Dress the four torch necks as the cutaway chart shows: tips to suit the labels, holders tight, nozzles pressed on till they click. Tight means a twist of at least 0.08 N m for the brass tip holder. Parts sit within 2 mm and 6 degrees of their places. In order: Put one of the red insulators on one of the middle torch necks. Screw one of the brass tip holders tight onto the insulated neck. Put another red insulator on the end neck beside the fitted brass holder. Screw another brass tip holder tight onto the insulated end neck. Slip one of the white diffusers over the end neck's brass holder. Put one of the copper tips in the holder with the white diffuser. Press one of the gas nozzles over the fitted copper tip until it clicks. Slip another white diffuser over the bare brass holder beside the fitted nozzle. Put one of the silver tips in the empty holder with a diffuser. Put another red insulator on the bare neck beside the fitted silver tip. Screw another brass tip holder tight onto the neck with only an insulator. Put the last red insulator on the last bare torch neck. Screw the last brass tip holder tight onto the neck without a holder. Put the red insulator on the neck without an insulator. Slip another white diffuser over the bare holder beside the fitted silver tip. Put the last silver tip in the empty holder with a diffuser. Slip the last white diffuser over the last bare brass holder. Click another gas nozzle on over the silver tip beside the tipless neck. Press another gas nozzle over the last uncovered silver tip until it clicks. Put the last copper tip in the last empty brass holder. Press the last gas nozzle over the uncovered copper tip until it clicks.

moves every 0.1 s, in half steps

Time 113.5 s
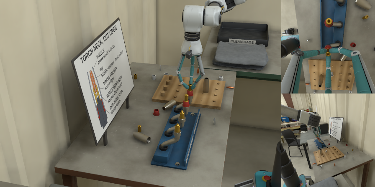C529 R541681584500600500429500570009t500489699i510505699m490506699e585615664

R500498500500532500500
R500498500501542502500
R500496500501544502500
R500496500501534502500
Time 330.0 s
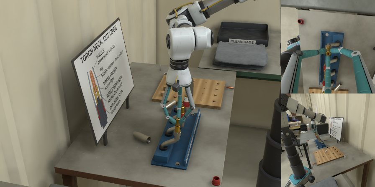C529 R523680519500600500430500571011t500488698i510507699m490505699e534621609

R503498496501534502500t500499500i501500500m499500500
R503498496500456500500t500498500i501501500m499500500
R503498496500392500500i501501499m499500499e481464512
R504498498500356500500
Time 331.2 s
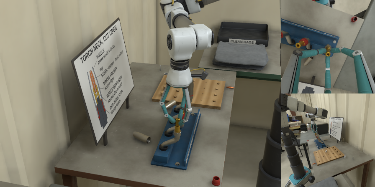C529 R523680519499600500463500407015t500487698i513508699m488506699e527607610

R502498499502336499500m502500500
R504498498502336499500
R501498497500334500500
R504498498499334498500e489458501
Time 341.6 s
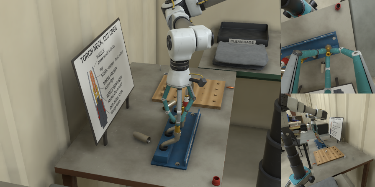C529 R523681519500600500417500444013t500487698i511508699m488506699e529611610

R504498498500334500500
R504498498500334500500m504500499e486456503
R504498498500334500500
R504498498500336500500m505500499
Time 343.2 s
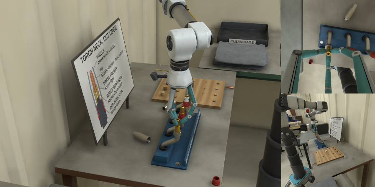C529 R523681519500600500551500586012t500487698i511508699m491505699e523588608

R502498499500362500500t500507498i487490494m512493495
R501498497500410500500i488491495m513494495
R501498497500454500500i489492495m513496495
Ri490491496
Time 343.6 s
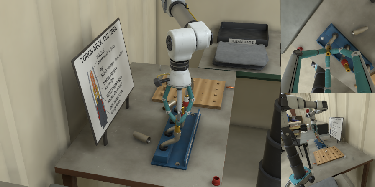C529 R523681519500600500504500600010t500488698i509508699m491504698e522586608

hold
hold
hold
R501498497500548500500t500510496i486488493m517493493
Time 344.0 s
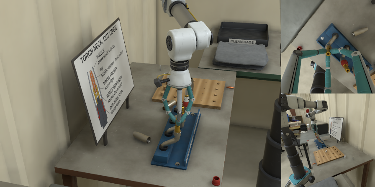C529 R523681519500600500503500600010t500488698i509508699m491504698e522586608

R501498497500598500500i485487493m518493493e502510504
R501498497500638500500
R501498497501654502500i483489493m517491493
R501498497501660502500i482490492m515490493
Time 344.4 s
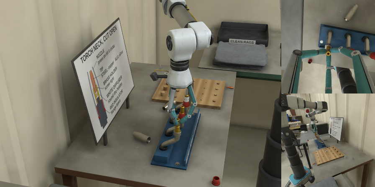C529 R523681519500600500567500575009t500489697i511506699m493506698e523588608

R502498499501662502500
R500498500500662500500
R500498500500662500500e505526511
R502498499500662500500i482491492
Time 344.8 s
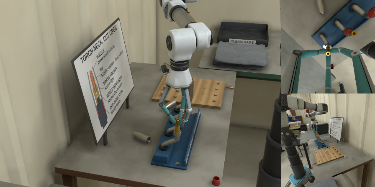C529 R523681519500600500600500497009t500488697i511506699m492505698e523593609

R503498501500662500500
R503498501500662500500
R503498501500662500500
R504498500502662499500
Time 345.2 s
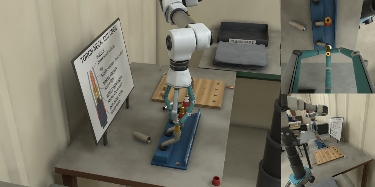C529 R523681519500600499561500421009t500488697i510506699m492505698e525598610

R504498500502662499500e509532500
R504498500502662499500
R506498499500662500500
R506498499500662500500
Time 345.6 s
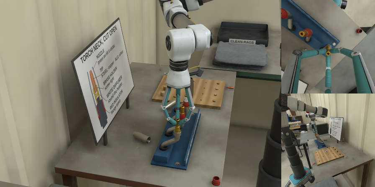C529 R523681519500600500478500402009t500488697i510506699m492505698e526604610

R506498499500662500500t500510497i482492493m515490493e513538503
R506498499500662500500
R507498496500662500500
R507498496500662500500
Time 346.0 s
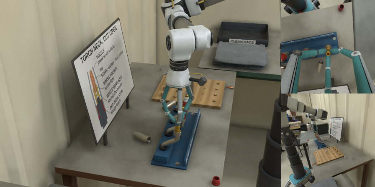C529 R523681519500600500411500454009t500488697i509507699m491505698e528610611

R505498497500662500500e518542496
R505498497500662500500
R504498496500654500500t500507498i488492495m513493495
R504498496500620500500t500503499i496497498m504498498
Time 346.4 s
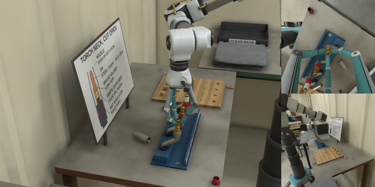C529 R523681519500600500407500537010t500488697i509507699m491505699e531617610

Rt500499500i500501500m499500500
R504498496501492502500t500499500i501501500m499500500
R503498496501422502500e487472504
R504498498500372500500m500499500
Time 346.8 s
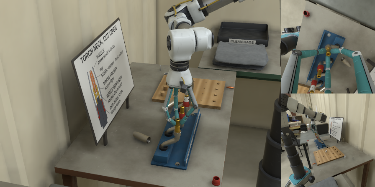C529 R523681519500600500406500533014t500487697i511509699m488506699e532618609

R504498498500348500500t500498502i500497500m499501500
R502498499500338500500t500500502i498496500
R502498499500344500500t500501501i502499500m500502500e481454507
R501498497500384500500t500504500
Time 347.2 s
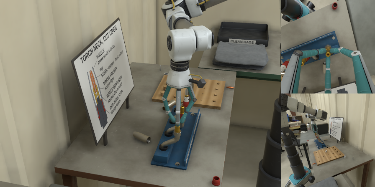C529 R523681519500600500412500452014t500487699i511507699m487507699e529611610

R500498496t500504500i502501500m500501500
Rt500501500i499499500m501499500
Rt500506497i491495497m508495497
Rt500512495i485491494m515491494
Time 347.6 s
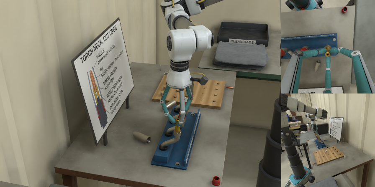C529 R523681519500600500423500436011t500488699i509505698m489506699e528609610

Rt500515494i484490493m518490493
R501498497500500500500i485492494
Rm516490493
R501498497500504500500m516489493
R499496498500524500500
R500496500500550500500
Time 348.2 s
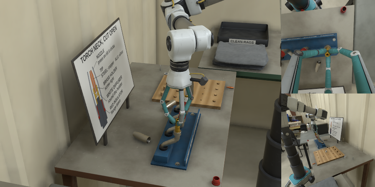C529 R523681518500600500420500440009t500488699i508504698m490506699e528609610

R500498500500570500500
R500498500501580502500
R500498500501582502500m515488493
R500498500500582500500e508518503
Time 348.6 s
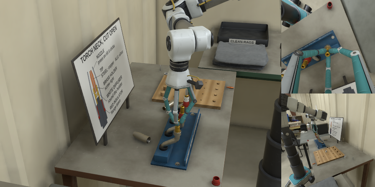C529 R523681519500600500402500478009t500488699i509504698m490506698e529612610

R500498500500584500500
R501498502500584500500
R503498501500584500500
R503498501501578502500m514487493
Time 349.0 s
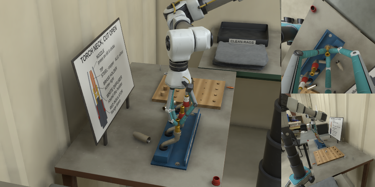C529 R523681519500600500403500523009t500488699i509504698m490506698e531616610

R503498501501558502500
hold
hold
hold
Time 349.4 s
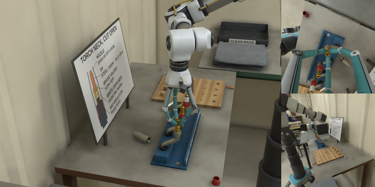C529 R523681519500600500409500542009t500488699i509504698m490506698e532618610

hold
hold
R503498501500514500500
R503498501500528500500t500514495m513486493
R503498501500540500500
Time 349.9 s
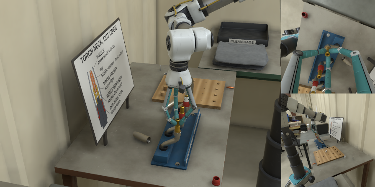C529 R523681519500600500412500547009t500488699i509504698m490506698e532619610

R503498501500542500500e504506500
R503496501500532500500
R503496501500520500500
hold
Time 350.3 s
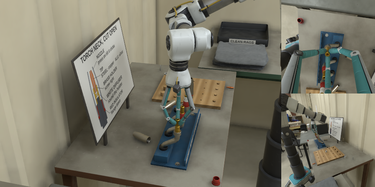C529 R523681519500600500422500563009t500488699i508504698m489505698e533620610

R504498500
hold
hold
R504498500502514499500
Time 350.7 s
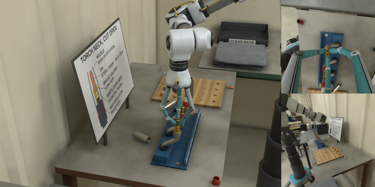C529 R523681519500600500424500565009t500488699i509504698m489505698e533620610

R504498500502528499500
R504498500502540499500
R504498500500542500500
R504496500500532500500
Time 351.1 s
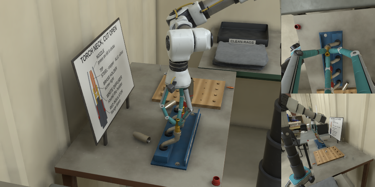C529 R523681519500600500438500579009t500488699i508504698m489505698e534622609

hold
hold
R504498500
hold
hold
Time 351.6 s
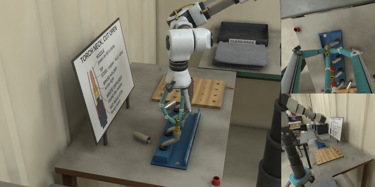C529 R523681519500600500443500582009t500488699i508504698m489505698e534623609

R504498500500514500500
R504498500500528500500
R505498502500540500500
R505496502500542500500
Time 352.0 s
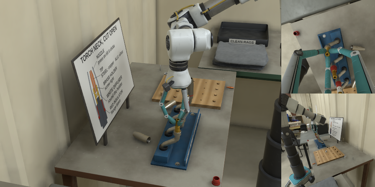C529 R523681519500600500455500589009t500488699i509504698m490505698e535624609

R504496500500532500500m513485493
hold
R504498500
hold
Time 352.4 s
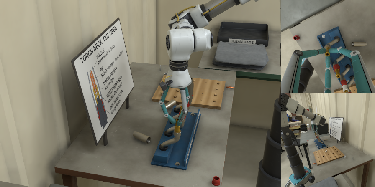C529 R523681519500600500465500594009t500488699i509503698m490505698e536625609

hold
hold
R505496497500450500500t500507498i492497497m506492497e487478504
R505496497500400500500t500501500i500500501m500500501
R505496497500360500500t500499500i501500500m499501500
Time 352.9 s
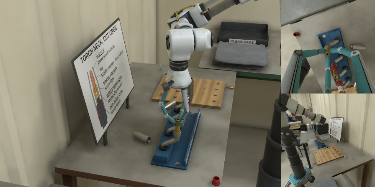C529 R523681519500600500448500585011t500487699i510504699m489505699e535623609

R505498497500344500500t500502500i498500500m502500500e473448509
R505498497500338500500t500508497i490495496m510495496
R505498497500344500500t500513495i483489492m517491493
R503498496500384500500t500514495i481486491m519491492
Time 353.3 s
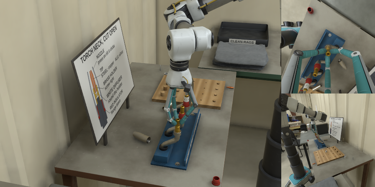C529 R523681519500600500402500517010t500489698i508508699m489504699e531616610

Ri483484491m519493492
Rt500507498i492485495m516499495
Ri494484495m517501495
hold
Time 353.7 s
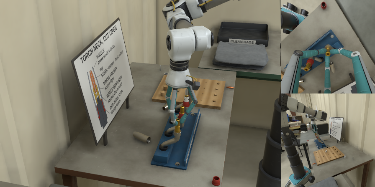C529 R523681519500600500401500488009t500488699i508507699m490504698e530613610

Rt500509497i490486494m515497495
R503498496t500511496i485486493m515494495
Rt500512496i481489492m515491494
R503498496500504500500t500513495i480489491m515490493
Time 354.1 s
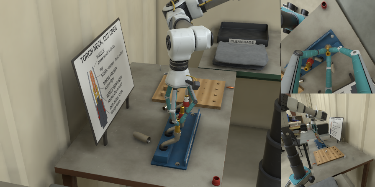C529 R523681519500600500401500488009t500488699i511503699m493507698e530613610

R503498496500522500500
R503498496500546500500
R503498496500564500500e505514502
R501498497500572500500i479490491m514488493
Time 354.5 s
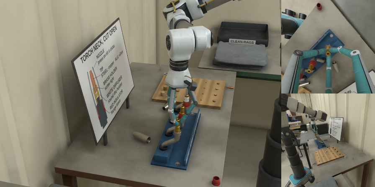C529 R523681519500600500400500502009t500489698i511503699m493507698e531615610

R502498499500576500500
R502498499501574502500
R504498498501554502500i479491491
R504498498501532502500
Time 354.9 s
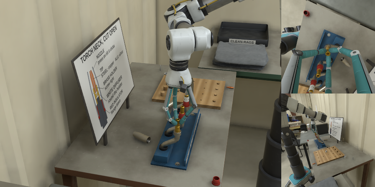C529 R523681519500600500410500543009t500488698i510503699m492506698e532618610

hold
hold
Ri478492491m514488494
hold
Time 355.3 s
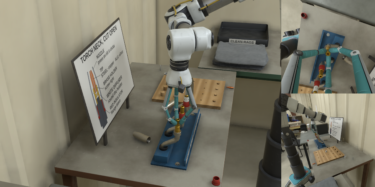C529 R523681519500600500413500549009t500488698i510503699m492506698e532618609

R501500497500502500500
R502500499500514500500
R502500499500528500500t500512496i478492491m514487493
R502498499500540500500
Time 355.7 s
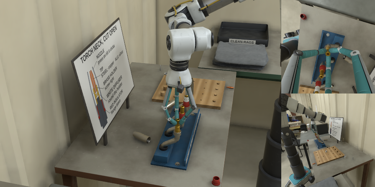C529 R523681519500600500416500554009t500488698i510504699m492506698e532619609

R502498499500544500500
R502498499500534500500
hold
Rt501512496i478494491m513486493
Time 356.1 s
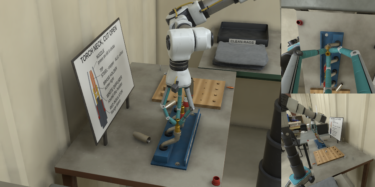C529 R523681519500600500427500569009t500488698i510504699m492506698e533621609

hold
Rt501512496i477492490
hold
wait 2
R504500498500514500500e500498504
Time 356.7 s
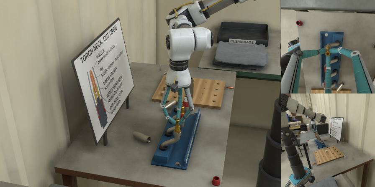C529 R523681519500600500428500570009t500488699i509505698m492505698e533621609

R504500498500528500500
R504500498500538500500
R504500498500540500500
R504500498500530500500
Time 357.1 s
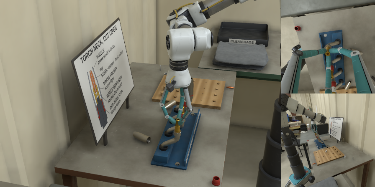C529 R523681519500600500442500582009t500488698i509504698m492506698e534622609

Rt501512496i478491490m512485494
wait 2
Rt501512496i478493491m511484494
hold
R504500498501502502500
